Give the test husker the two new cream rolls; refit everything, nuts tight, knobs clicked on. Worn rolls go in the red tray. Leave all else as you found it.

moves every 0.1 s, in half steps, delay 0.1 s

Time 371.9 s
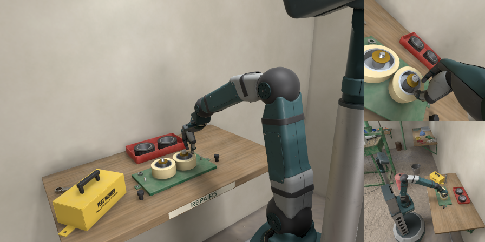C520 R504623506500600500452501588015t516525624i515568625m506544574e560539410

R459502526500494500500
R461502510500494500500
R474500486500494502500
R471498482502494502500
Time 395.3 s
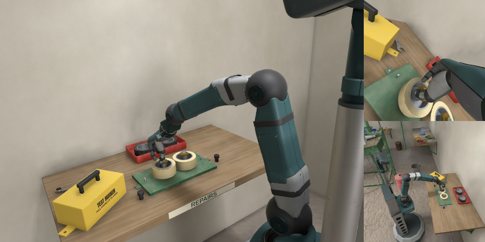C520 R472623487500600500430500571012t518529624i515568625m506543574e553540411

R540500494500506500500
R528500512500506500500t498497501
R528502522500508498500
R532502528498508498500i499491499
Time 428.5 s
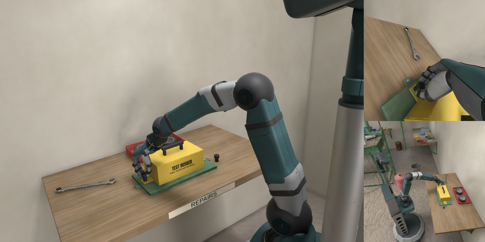C520 R458631478500600500422500562026t516526624i524567625m506569626e546542414

R504440501
R513420506500502500500
R522408511500506500500
R537406519500508500500
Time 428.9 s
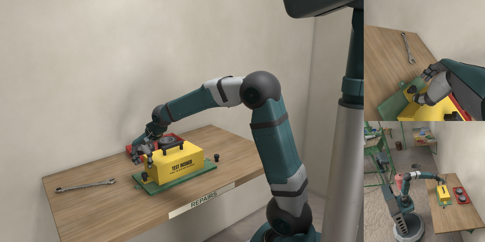C520 R459619479500600500422500563048t515516624i524578626m506578625e550540411

R550412525500512500500
R561420531500514500500
R572430536500516498500
R581442541500518498500
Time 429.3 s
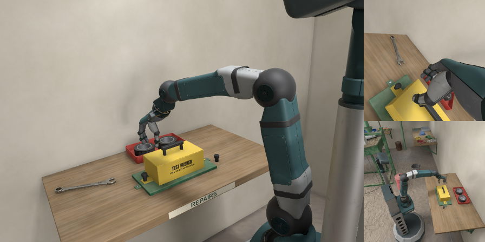C520 R469600484500600500427500569048t515515624i524579626m506579625e557539406

R587452544500520500500
R592464547500522500500
R596474549500524500500
R598488550500524498500
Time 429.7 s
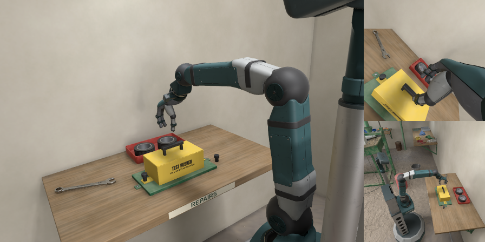C520 R486589493500600500439500579048t515515624i524579626m506579625e562538403

R600498550500524498500
R600512550500524498500
R600524550500524500500
R596538547500524500500
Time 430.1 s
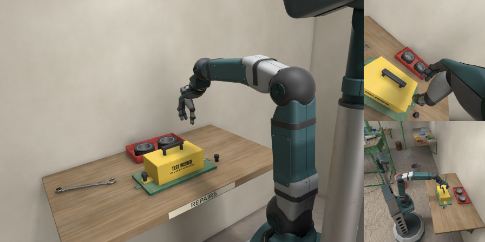C520 R506588503500600500454500589048t516515624i524579626m506579625e565538401

R589552543500522500500
R581566541502518498500
R572578536502516498500
R561590529500514500500
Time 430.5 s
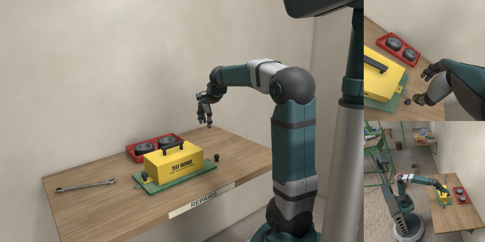C520 R524598512500600500469500595048t516515624i524579626m506579625e565538402

R548596521500512500500
R535596515
R524590509502504500500
R513572504
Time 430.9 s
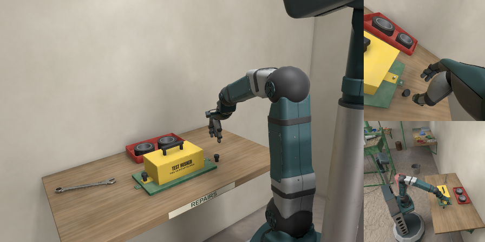C520 R534618517500600500477500597048t516515624i524579626m506579625e564538408

R506550501
R502526502500500500500
hold
R502502500
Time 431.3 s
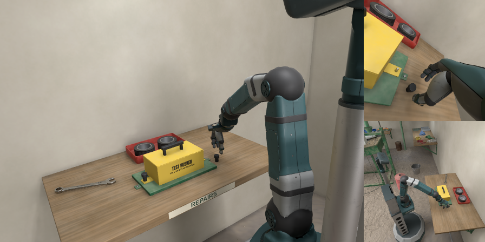C520 R535629518500600500478500598048t516515624i524579626m506579625e563539412

hold
R498502498t500505500i499495500m500495500
R491508495500498500500
R485518494500496500500t500505500i500495500m500495500
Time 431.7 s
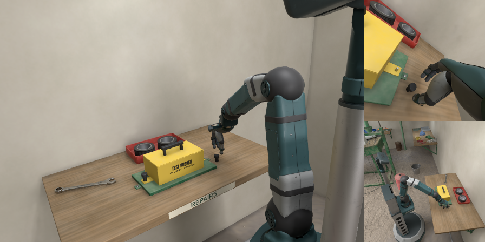C520 R536630518500600500478500598048t516515624i524578626m506578625e563539413

R487526494t500504500i500495500m500495500
R491528495500498500500t499504500i500495500m500495500
R495524497i500494500m500495500
R498520500t500504500i500494500m500495500
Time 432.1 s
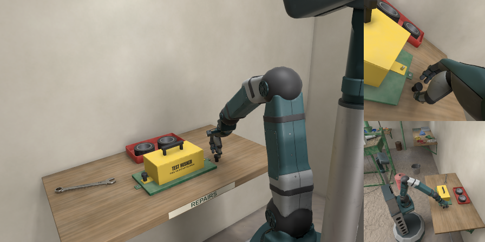C520 R533635516500600500476500597033t515522624i524570626m506570625e562539414

Rt500504500i500494500m500495500
R500504500t500504500i500494500m500495500
Rt500504500i500494500m501495500
Rt500504500i500494500m501495500
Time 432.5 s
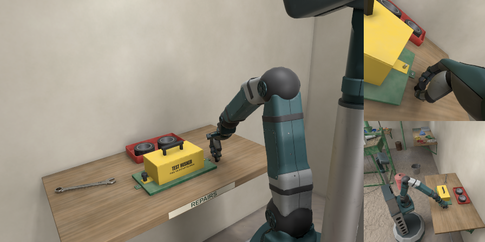C520 R533637516500600500476500597022t515526624i524563626m506564625e562540416

Rt500499500m500495500
Rt500504499i500497499m500499499
Rt501512497i499495498m499497498
Rt502520494i498493497m499495497
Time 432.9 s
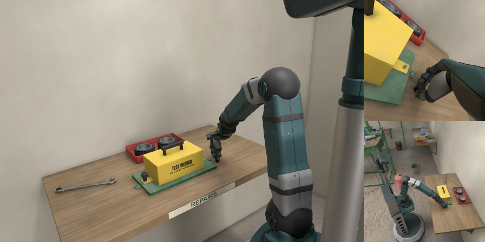C520 R533637516500600500476500597018t515526625i524558626m507560625e562540416

Rt502519494i498492497m499493497
Rt502518495i498490497m500492497
Ri498489496
R500498500
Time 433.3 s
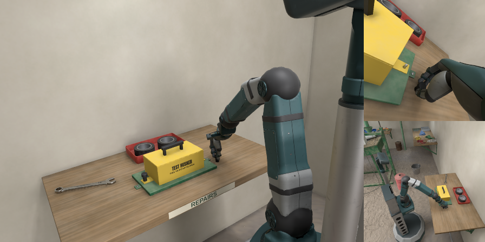C520 R533637516500600500476500597015t515530624i524559626m506561625e562540416

R500492500i498490496
R498482500
R492472501500498500500
R482466503500496500500
